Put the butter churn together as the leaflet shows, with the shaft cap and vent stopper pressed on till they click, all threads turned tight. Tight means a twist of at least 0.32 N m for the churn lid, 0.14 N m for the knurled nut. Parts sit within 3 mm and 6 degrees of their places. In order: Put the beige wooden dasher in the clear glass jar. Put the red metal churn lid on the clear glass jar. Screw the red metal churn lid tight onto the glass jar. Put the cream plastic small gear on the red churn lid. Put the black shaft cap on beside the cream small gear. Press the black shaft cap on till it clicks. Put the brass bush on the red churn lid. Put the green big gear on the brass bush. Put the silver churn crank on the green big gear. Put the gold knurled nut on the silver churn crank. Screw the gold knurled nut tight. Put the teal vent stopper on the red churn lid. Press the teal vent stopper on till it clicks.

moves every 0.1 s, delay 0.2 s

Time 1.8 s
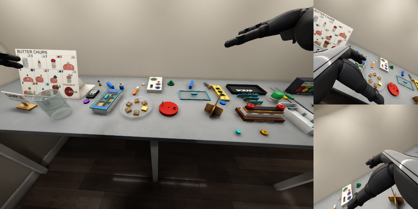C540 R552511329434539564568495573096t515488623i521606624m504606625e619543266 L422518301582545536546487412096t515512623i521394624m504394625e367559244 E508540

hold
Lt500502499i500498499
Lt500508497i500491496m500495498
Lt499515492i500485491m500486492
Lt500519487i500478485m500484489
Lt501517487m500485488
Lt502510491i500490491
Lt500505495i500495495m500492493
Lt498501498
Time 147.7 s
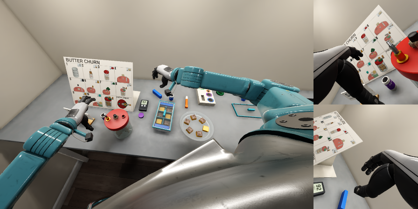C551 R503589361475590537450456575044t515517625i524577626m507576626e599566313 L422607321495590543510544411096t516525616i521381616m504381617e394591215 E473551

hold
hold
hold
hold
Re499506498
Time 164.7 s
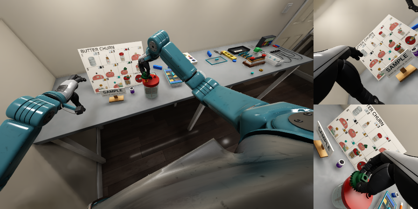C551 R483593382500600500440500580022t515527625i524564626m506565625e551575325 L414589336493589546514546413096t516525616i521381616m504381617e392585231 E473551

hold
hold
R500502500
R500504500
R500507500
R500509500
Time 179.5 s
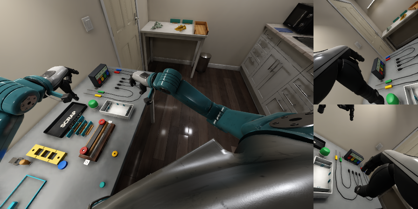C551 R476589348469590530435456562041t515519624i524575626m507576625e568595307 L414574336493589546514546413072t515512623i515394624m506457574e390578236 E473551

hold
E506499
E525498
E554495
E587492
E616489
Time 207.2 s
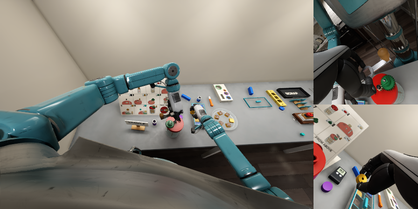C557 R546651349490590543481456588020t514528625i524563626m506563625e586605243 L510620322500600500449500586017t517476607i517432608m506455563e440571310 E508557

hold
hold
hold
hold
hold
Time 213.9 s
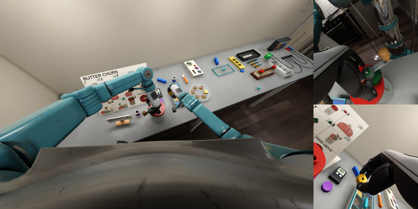C561 R524650357483590540465456583020t514528625i524562626m506563625e583604260 L494644323488599499432493573026t516482607i516424608m506456571e438577296 E497561

L500499500
L500497500m500500501
L500492500
L500485500
L500478500e493490507
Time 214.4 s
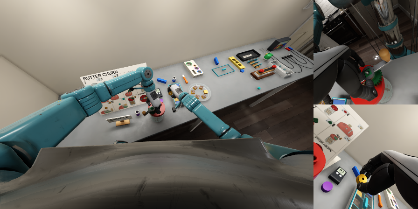C561 R524650357483590540465456583020t513528624i524562626m506563625e583604260 L494642323488599499432493573026t516482607i516424608m506456574e437577296 E497561

L500473500
L500473500
L500475500
L500479500
L500486500
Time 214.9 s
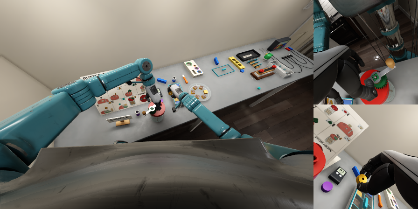C561 R524650357483590540465456583020t513528624i524562626m506563625e583604260 L494629323488599499432493573026t516482607i516424608m506456574e433572299 E497561

L500493500
L500497500
hold
hold
hold
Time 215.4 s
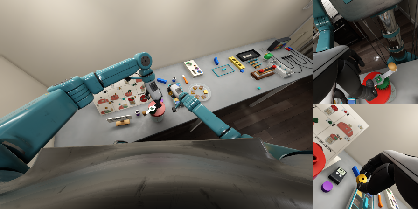C561 R524650357483590540465456583020t513528624i524562626m506563625e583604260 L494625323488599499432493573026t516482607i516424608m506456574e432571299 E497561

Lt500501501i500498501m500500501
Lt501510509i499485505m499496512
Lt501525513i501466505m498473535
Rt504517496 Lt500540507i504456500m498436538
Lt498544492i506463494m499422520
Lt496530488i504478493m500443501
Lt498515490m500471493
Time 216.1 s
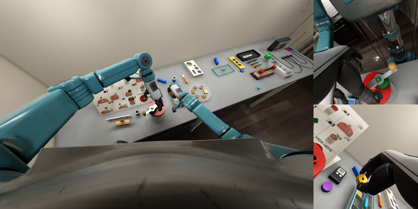C561 R524650357483590540465456583020t514528625i524562626m506563625e583604260 L494625323488599499432493573096t517521618i519379611m504400617e432571299 E497561

Lt500506494m500489495
Lt501502497i500500499
L500498500499499500500
L499494500498496499500
L498487501496492497500
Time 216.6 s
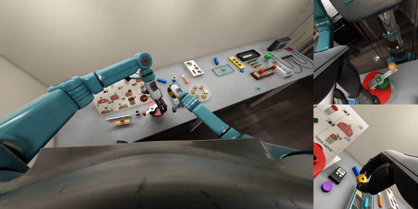C561 R524650357483590540465456583020t514528625i524562626m506563625e583604260 L494624323488599497431494572096t515536606i521371607m504370608e432571299 E497561

L497479501493487495500
R499498498500498500500 L496471502490482493500
R499495495500496499500 L495466502489478492500
R499490489500491497500 L495465501488476492500t500499501i500501501m500501500
R497485482500484496500 L494466500487476491500t500496503i500503502m500502501e471501490
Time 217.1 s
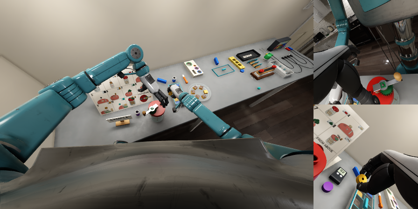C561 R524649356482590540463456582020t514528625i524562626m506563625e585603260 L493612323501599483415510552096t515536606i521371607m504370608e423571298 E497561

R496480475499479495500 L493471500487476491500t500499500i500500501m500501500
R496476470499475494500 L492478500488476491500t500498502i500501501m500501501
R495474467499472493500 L491487500488475491500m500501502
R495474466498471492500 L489495499488476491500t500501499m500499500
R496474466498472492500 L489500499487476491500t500498501i500503502m500501500
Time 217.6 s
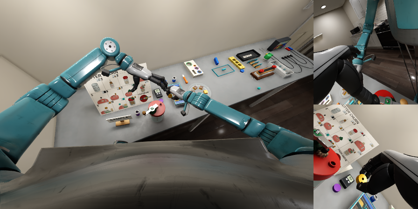C561 R522638342478592532430462561020t514528625i524562626m506563625e606587270 L490598322528590468405531504096t515533609i521372608m504371609e408574289 E497561

R496474466498472493500 L488501499487476491500t500497503i500504503m500504503
R494475468498472493500 L488501498488476491500t500497503i500503503m500505504
R492477472498472493500 L488502498488476492500t500498503i500503503m500504504
R489481479499472493500e490458532 L489502497488476492500t500497502i500503503m500504503e475504467
R485487488499472492500e481475529 L489502497488476491500m500503503
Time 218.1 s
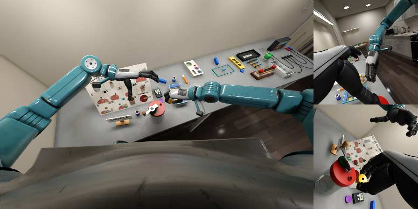C561 R519626324478596518405475518020t514528625i524562626m506563625e614559287 L485598322557575468420541455096t515531611i521376612m504375613e394580273 E497561

R480493494499471492500e472492528 L489502497488476491500t500498501i500503502m500503502
R476496499498471493500e466501527 L489502497488476491500t500498501
R474498502498472493500 L490505497488476491500t500499501
R474498503499472493500 L491510498489476492500t500502499
R475499503499473493500 L492519498490478493500
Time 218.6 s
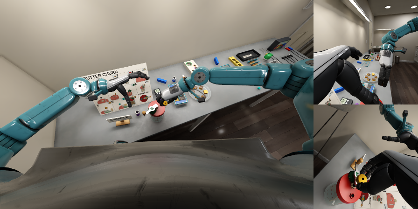C561 R509622321486599506406488468020t514528625i524562626m506563625e599554301 L480598321580558484456536418096t515527614i521380615m504379616e383579255 E497561

R476499504500474493500 L494528498491481493500t500501499i501499500
R477501503500475494500 L496537497491483493500t500498501i500501501m500501500e506515481
R479504503500477494500 L497546498492484494500t500495503i500504502m500502501e518530473
R482507502500480494500 L498553498492484494500t500495503m500502501e526536468
R487510501500485496500 L498556497492483494500t500503498i500499499m500499500e529533471
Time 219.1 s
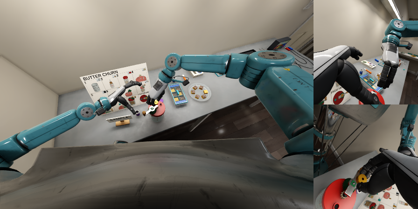C561 R496622322496600501431497428020t514528625i524562626m506563625e573556311 L477614320588546505492524403096t515527614i521381616m504380616e384584244 E497561

R492512501500491498500 L497557497492483495500t500504498i500498499e527526478
R497511501 L497557498492483495500t500502499i500497499
R500508500 L498554498492484495500
R501504500500500499500 L499549498492486495500
L499540499494489496500
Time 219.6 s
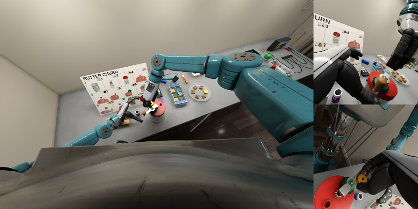C561 R492628323500600500443500418020t514528625i524562626m506563625e561558311 L476644320589539526524508403096t516527614i521380615m504379616e398598235 E497561

L499527500496492498500
L499516500497495499500
R500500500
L500502500
hold
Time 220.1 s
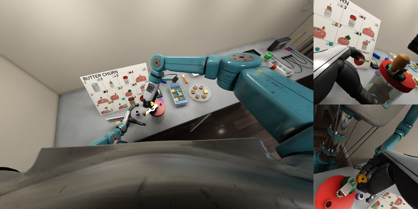C561 R493628323501600500443500418020t514528625i524562626m506563625e561558311 L476657320586537534537500407096t516527614i521380615m504379616e404602235 E497561

hold
R500502500 L503500501
R500504499 L506500502
R500508499 L511501505
R501512499 L516503507
R501514499 L521504508
